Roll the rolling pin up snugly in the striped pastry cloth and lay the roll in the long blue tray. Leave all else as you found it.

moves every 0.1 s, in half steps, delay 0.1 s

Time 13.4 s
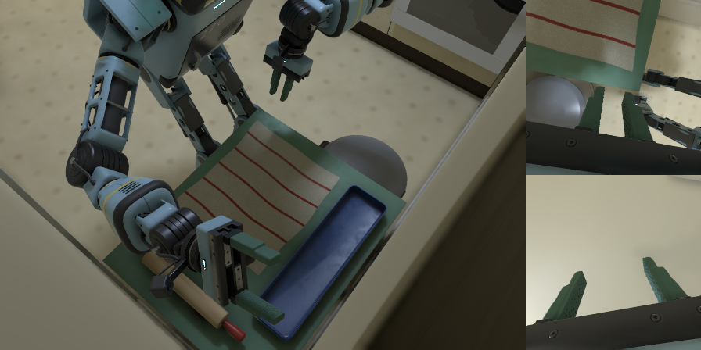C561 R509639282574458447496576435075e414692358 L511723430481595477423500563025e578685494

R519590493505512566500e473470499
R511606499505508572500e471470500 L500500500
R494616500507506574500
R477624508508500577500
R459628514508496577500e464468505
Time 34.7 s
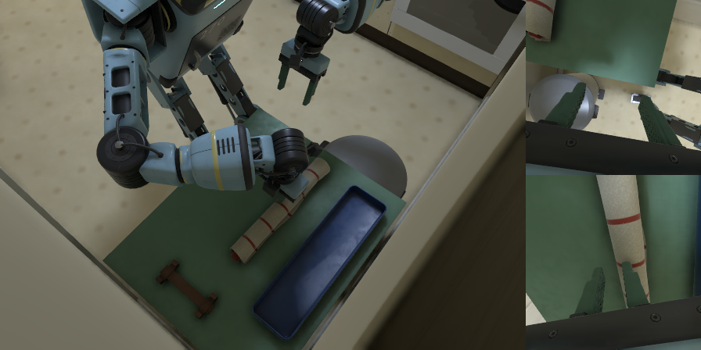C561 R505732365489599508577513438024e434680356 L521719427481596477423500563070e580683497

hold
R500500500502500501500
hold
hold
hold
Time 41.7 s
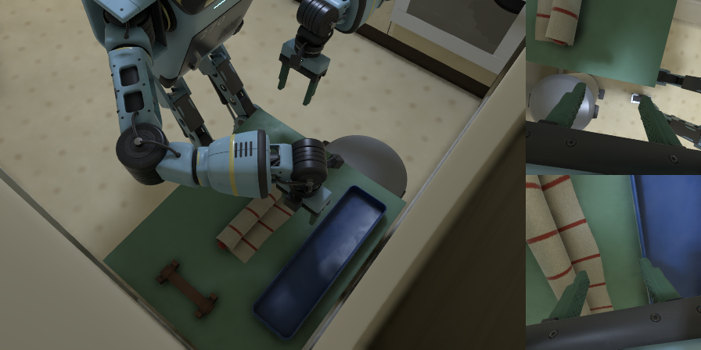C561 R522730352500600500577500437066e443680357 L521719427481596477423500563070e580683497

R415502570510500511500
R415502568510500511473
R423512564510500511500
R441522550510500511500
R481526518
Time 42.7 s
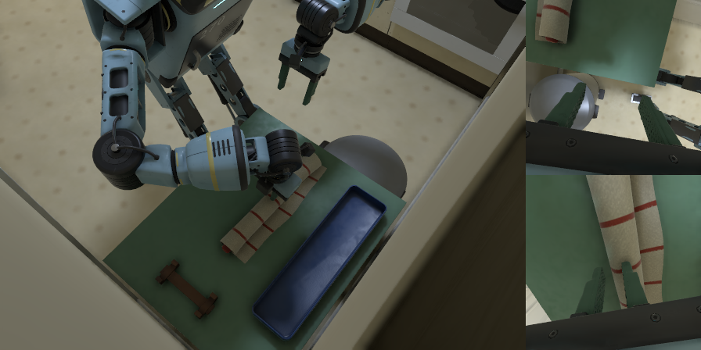C561 R506735365489599509576515437023e435682356 L521719427482596477423500563070e580683497

R548514459494500492500
R551508458491500487500
R553512456487500486500
R551510458485500486500
R539494469
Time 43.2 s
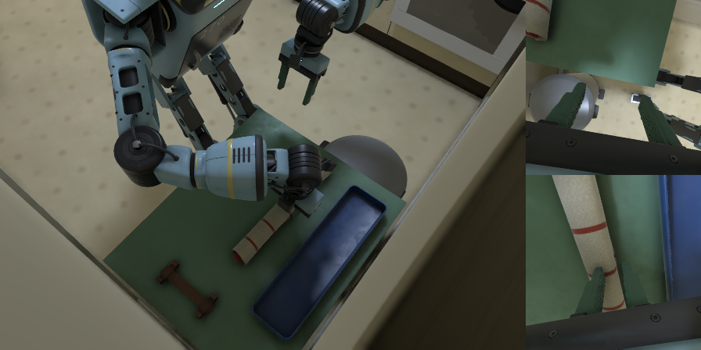C561 R521736353497600502577503437024e446682358 L521719427482596477423500563070e580683497

R518476486499500498500
R476472520505500503500
R435484555510500511500e451490489
R415496568512500516500e443494489
R420498566512500516500
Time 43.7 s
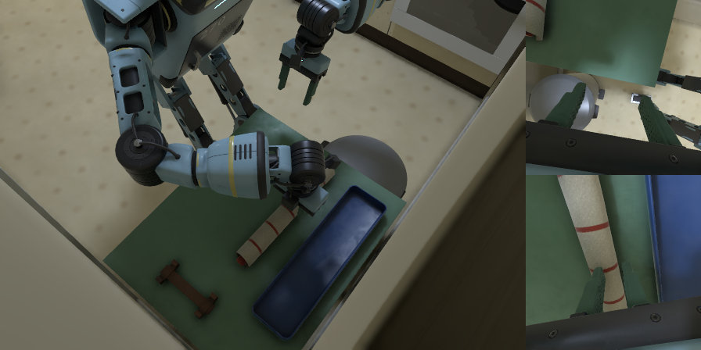C561 R515732358494600504577507437024e440680357 L521719427481596477423500563070e580683497

R451500543
R483500516505500503500
R497500503
R500500500
hold
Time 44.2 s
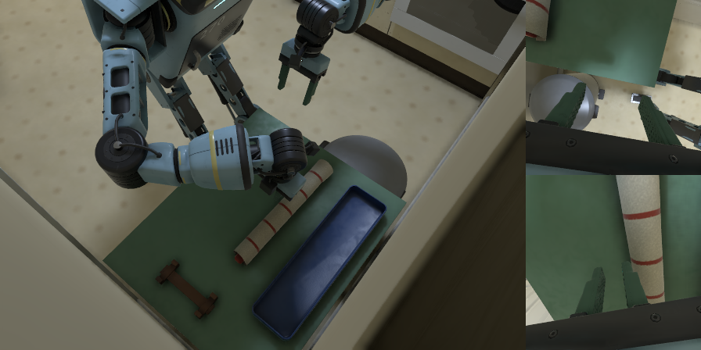C561 R506732365488599510577515437024e436680356 L521719427481596477423500563070e580683497

hold
hold
hold
R513518489
R527532478
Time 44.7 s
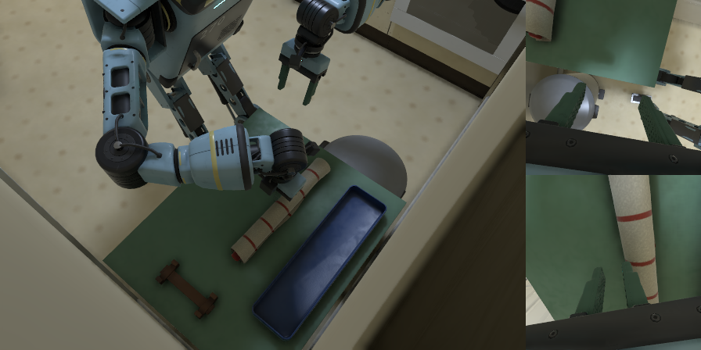C561 R506732365488599510577515437024e436680356 L521719427481596477423500563070e580683497

R537526469
R543514462
R546514461
R548514461498500499500
R550512460493500494500
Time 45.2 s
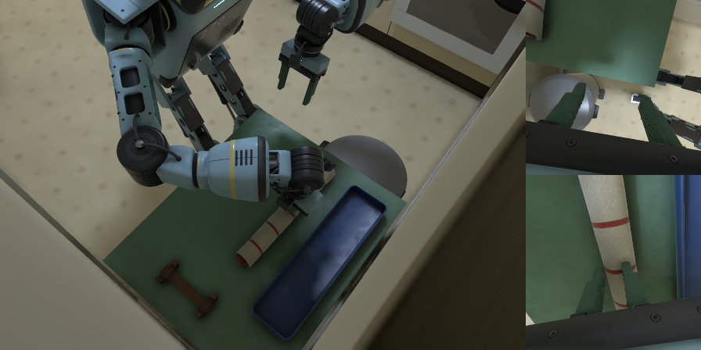C561 R518736355488599510576515437024e449682359 L521719427482596477423500563070e580683497

R550504460489500487500e531492508
R540492467486500484500
R527478478488500484521
R505474495492500490500
R484478512495500495540
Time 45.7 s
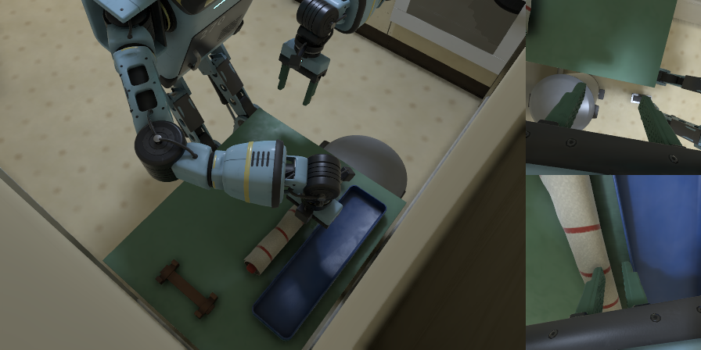C561 R528733347499600501577501437032e452680360 L521719427481596477423500563070e580683497

R473486522499500498527
R471490521500500500500
R482496514
R494498507
hold
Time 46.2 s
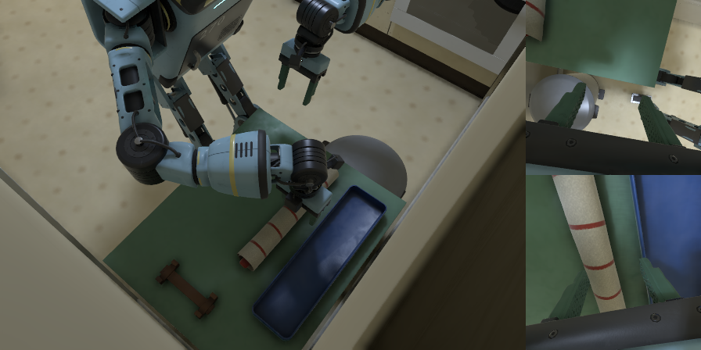C561 R522730352500600499577499437066e445679358 L521719427481596477423500563070e580683497

hold
hold
hold
hold
R487518509500500500507
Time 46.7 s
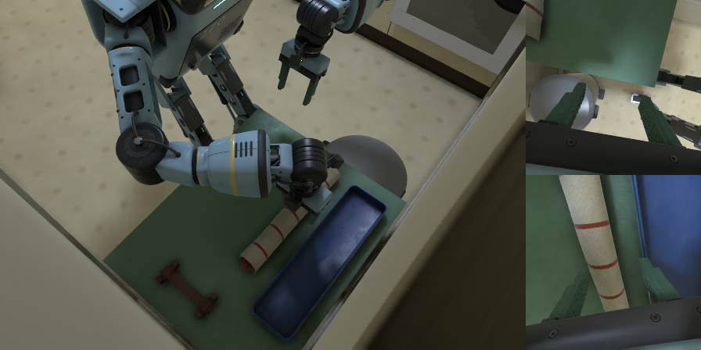C561 R522730352500600500577500437066e445679358 L521719427481596477423500563070e580683497

R476536518
R479544515
R492542508
R498544501
R500540500e499510502
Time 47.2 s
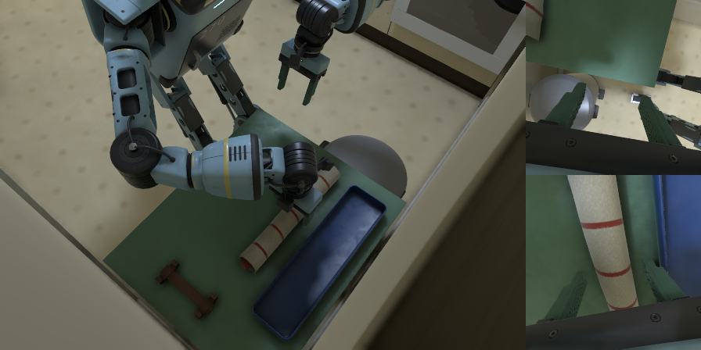C561 R519739355500600500577500437073e442683357 L521719427481596477423500563070e580683497

R500524500
R500508500
hold
R500500500500500500460
R500500500500500500460
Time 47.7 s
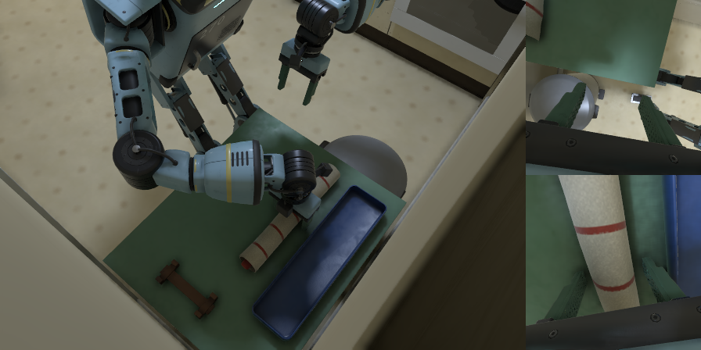C561 R519744355500600500577500437073e442685358 L521719427481596477423500563070e580682497

R500500500500500500460
R500500500500500500460
R500500500500500500490
R500500500500500500490
R500500500500500500490
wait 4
R500468500
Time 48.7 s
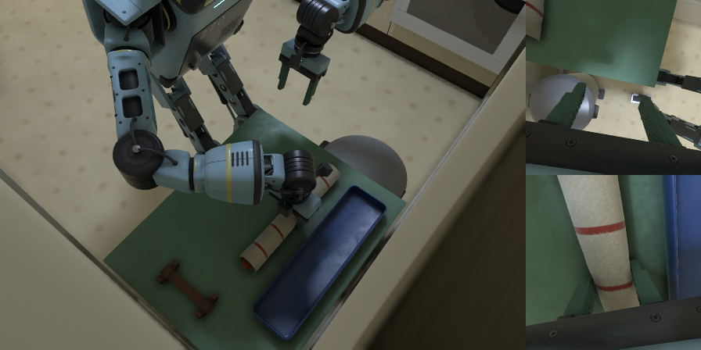C561 R519744355500600500577500437043e442685358 L521719427481596477423500563070e580682497

R501436498
R506420491
R514430479
R530454456
R544482435
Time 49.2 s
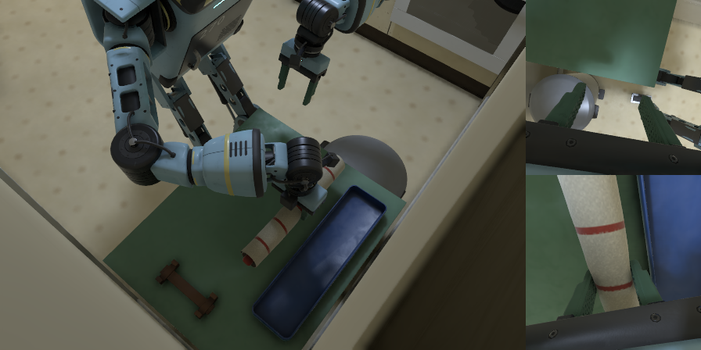C561 R522728349500600500577500437043e446678358 L521719427482596477423500563070e580682497

R549498426
R549502426498498499500
R542502437
R535502447
R531502453
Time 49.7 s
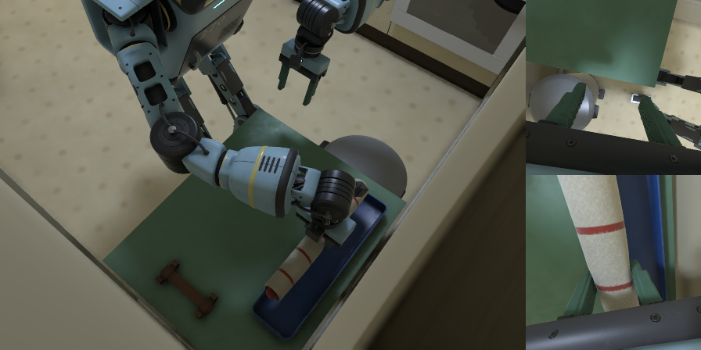C561 R534728332500600500578500437043e465677365 L521719427482596477423500563070e580682497

R521500468
R509500488
hold
hold
hold
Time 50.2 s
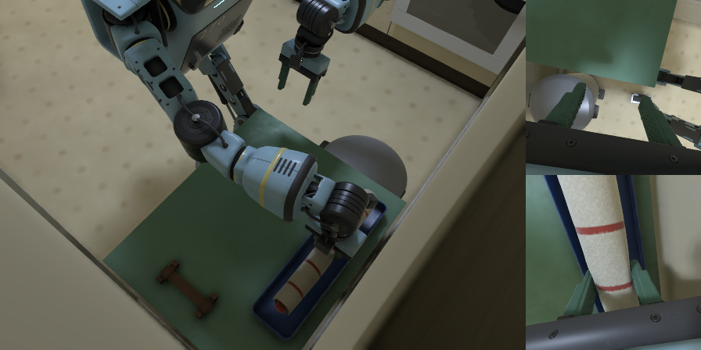C561 R537729328500600499578500438043e472676369 L521719427481596477423500563070e580682497

hold
R500498500
hold
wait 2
R502524501
R502548501
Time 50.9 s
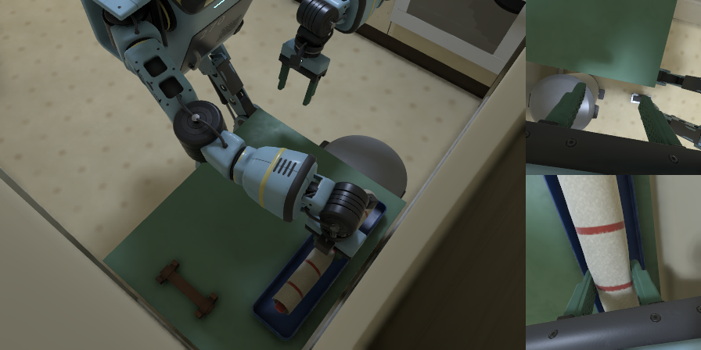C561 R537729328500600499578499437043e472676369 L521719427481596477423500563070e580682497

R499556502
R499546504
R497540505e493514496
R495530505
R496514501
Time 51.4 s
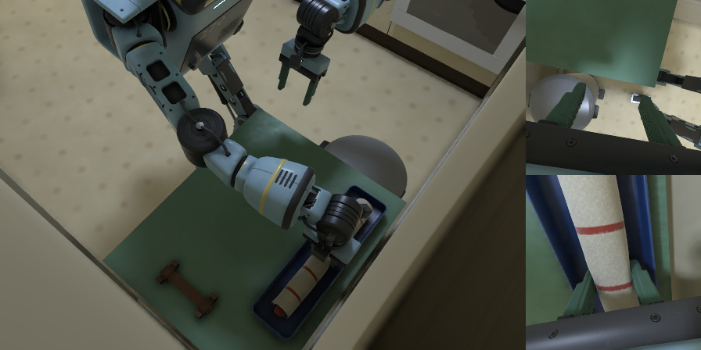C561 R537743328500600499578500438043e472682369 L521719427481596477422500563070e580683497

R498504499
hold
hold
R499502502500500500516
R499496502
R498468499
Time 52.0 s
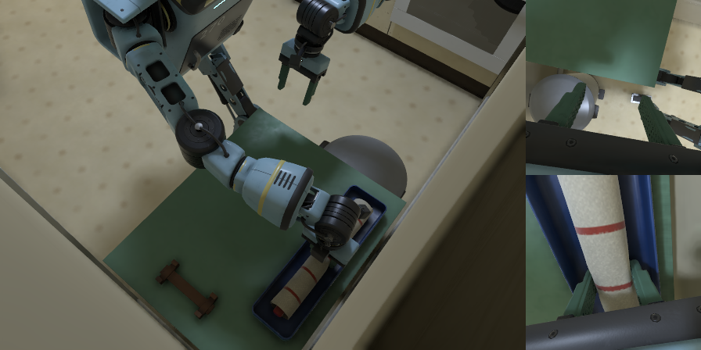C561 R537743329501600499578499438050e470683368 L521719427481596477423500563070e580683497

R498436501500500500507
R489424518
R476430535502500501512
R466444551
R456458565500500500512e426484468
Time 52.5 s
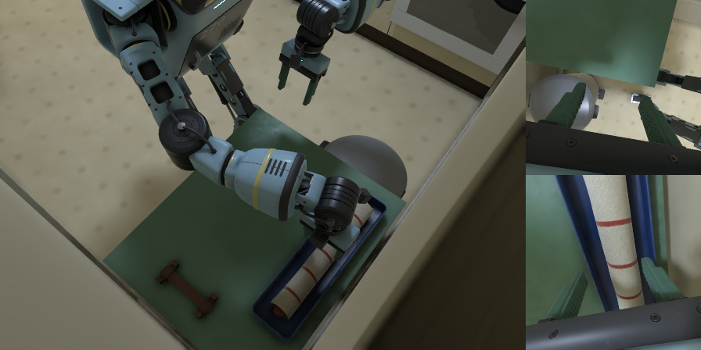C561 R534729332500600499578499437077e463677364 L521719427481596477423500563070e580683497

R449464573
R448462579502502501511
R448460579
R448462577
R463474552
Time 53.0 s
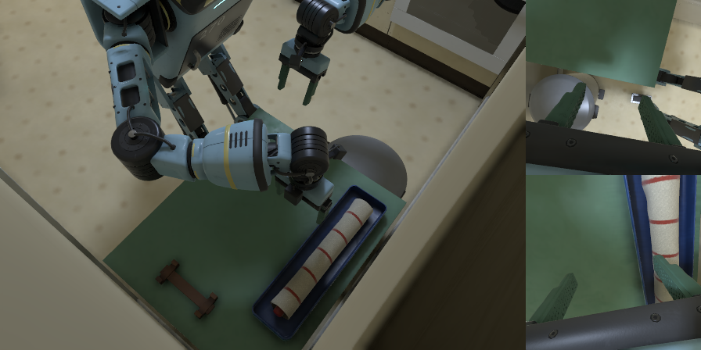C561 R520717352501600499578499437100e444674357 L521719427481596477423500563070e580683497

hold
R499500504
hold
hold
hold
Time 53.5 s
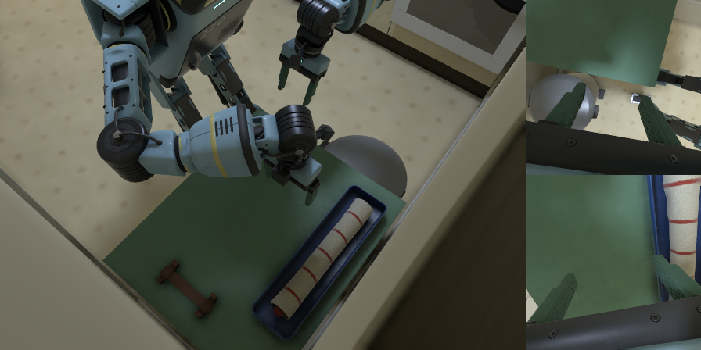C561 R516714358501600500577499437100e439673356 L521719427481596477423500563070e580683497

hold
hold
hold
hold
hold
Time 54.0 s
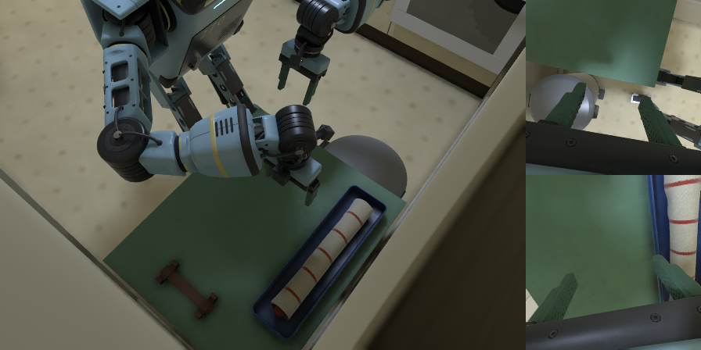C561 R516714359500600500577499437100e439673356 L521719427481596477423500563070e580683497

hold
hold
hold
hold
hold
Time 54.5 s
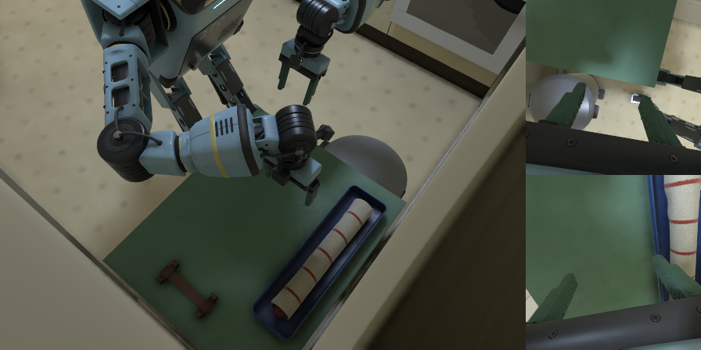C561 R516714359500600500577499437100e439673356 L521719427481596477423500563070e580683497

done
